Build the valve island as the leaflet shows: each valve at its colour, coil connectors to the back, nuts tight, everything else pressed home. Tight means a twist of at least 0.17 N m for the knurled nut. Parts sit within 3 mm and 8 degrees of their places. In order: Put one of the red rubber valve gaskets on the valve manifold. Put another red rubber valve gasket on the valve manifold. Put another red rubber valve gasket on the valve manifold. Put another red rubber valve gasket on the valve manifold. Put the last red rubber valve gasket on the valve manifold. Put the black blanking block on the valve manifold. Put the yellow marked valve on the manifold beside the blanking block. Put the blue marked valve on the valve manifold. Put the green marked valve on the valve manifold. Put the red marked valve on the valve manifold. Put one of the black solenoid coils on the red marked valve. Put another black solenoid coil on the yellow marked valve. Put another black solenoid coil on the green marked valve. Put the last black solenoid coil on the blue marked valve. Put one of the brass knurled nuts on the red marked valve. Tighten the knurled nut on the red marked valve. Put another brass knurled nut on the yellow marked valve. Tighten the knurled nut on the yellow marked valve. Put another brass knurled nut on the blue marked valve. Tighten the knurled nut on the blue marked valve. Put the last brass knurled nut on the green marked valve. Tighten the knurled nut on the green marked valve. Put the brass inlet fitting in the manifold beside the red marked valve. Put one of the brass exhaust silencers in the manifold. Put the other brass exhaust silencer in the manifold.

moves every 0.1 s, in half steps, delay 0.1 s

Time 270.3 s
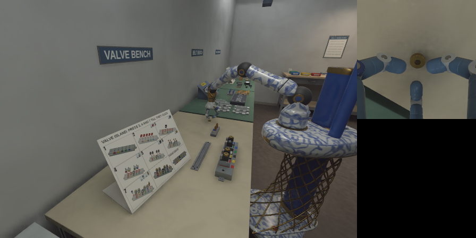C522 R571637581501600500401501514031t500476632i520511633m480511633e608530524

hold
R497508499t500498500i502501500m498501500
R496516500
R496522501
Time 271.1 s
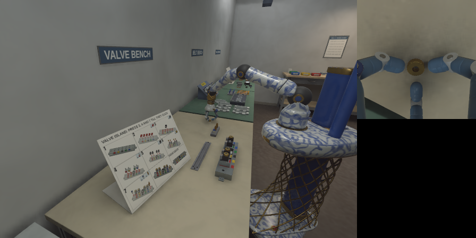C522 R570642581501600500401501514035t500474632i522513633m478513633e607533525

hold
R500500500
hold
Rt500503500i498498500m502499500
Rt500505500i496497500m504497500
Ri496497500
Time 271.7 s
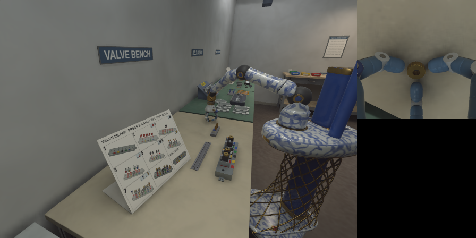C522 R570644581501600500401501514035t500475632i522513633m478513633e607534525

Rt500504500i495498500m504497500
Ri495498500m505498500
Rt500503500i496498500m505498500
Rt500503500i500499500
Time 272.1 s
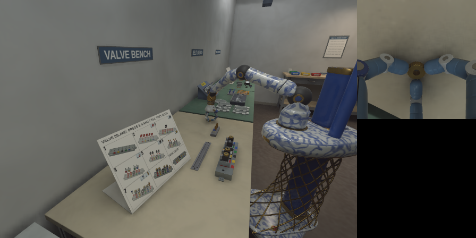C522 R570644581501600500401501514024t500480632i517510633m483510633e607534525

Rt500499500i498499499m501499499
Rt500501499i495497497m504498497
Rt500503497i492495495m506496495
R500496500t500504497
